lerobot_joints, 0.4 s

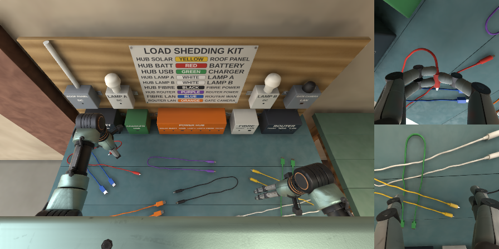R joints -31 32 119 27 -84 -75, 260 -342 77, 0 0 -100, 0 100 0, 126, tips 0 -75 146, 12 74 147, -12 74 147. L joints 5 13 87 13 -92 40, 447 320 58, 0 0 -100, -75 -66 0, 3, tips 0 11 128, 12 -8 130, -12 -10 130. Torso joints 910. Base. Head 0 58. Camera 121 0 817, 52 0 -85, 0 -100 0
{"right_j1.pos": -31.3, "right_j2.pos": 32.3, "right_j3.pos": 118.8, "right_j4.pos": 27.3, "right_j5.pos": -83.7, "right_j6.pos": -75.2, "right_grip.pos": 100, "right_thumb_x.pos": 0.0, "right_thumb_y.pos": -74.9, "right_thumb_z.pos": 145.6, "right_index_x.pos": 11.5, "right_index_y.pos": 73.7, "right_index_z.pos": 146.7, "right_middle_x.pos": -11.5, "right_middle_y.pos": 73.7, "right_middle_z.pos": 146.7, "left_j1.pos": 5.3, "left_j2.pos": 13.1, "left_j3.pos": 86.6, "left_j4.pos": 13.3, "left_j5.pos": -91.6, "left_j6.pos": 40.4, "left_grip.pos": 2, "left_thumb_x.pos": 0.0, "left_thumb_y.pos": 11.3, "left_thumb_z.pos": 128.4, "left_index_x.pos": 11.5, "left_index_y.pos": -8.1, "left_index_z.pos": 130.3, "left_middle_x.pos": -11.5, "left_middle_y.pos": -9.6, "left_middle_z.pos": 130.2, "t1.pos": 910.0, "forward.pos": 0.0, "left.pos": 0.0, "turn_left.pos": 0.0, "pan.pos": 0.0, "tilt.pos": 58.5}

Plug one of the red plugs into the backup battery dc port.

{"right_j1.pos": -31.3, "right_j2.pos": 32.3, "right_j3.pos": 118.8, "right_j4.pos": 27.3, "right_j5.pos": -83.6, "right_j6.pos": -75.2, "right_grip.pos": 100, "right_thumb_x.pos": 0.0, "right_thumb_y.pos": -74.9, "right_thumb_z.pos": 145.6, "right_index_x.pos": 11.5, "right_index_y.pos": 73.6, "right_index_z.pos": 146.8, "right_middle_x.pos": -11.5, "right_middle_y.pos": 73.6, "right_middle_z.pos": 146.8, "left_j1.pos": 5.9, "left_j2.pos": 15.3, "left_j3.pos": 85.0, "left_j4.pos": 15.9, "left_j5.pos": -91.2, "left_j6.pos": 4.7, "left_grip.pos": 0, "left_thumb_x.pos": 0.0, "left_thumb_y.pos": -6.6, "left_thumb_z.pos": 116.0, "left_index_x.pos": 11.5, "left_index_y.pos": 7.7, "left_index_z.pos": 120.5, "left_middle_x.pos": -11.5, "left_middle_y.pos": 6.3, "left_middle_z.pos": 120.0, "t1.pos": 910.1, "forward.pos": 0.0, "left.pos": 0.0, "turn_left.pos": 0.0, "pan.pos": -0.1, "tilt.pos": 58.3}
